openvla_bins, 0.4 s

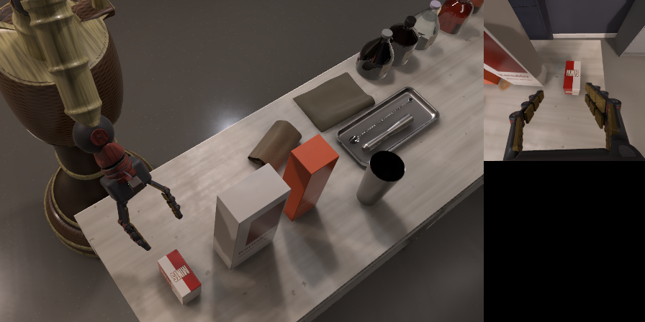R -190 154 1171, 41 76 51, -71 61 -35, 91. Camera 1255, 8 -50 -86

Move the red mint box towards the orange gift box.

133 162 139 123 129 150 176
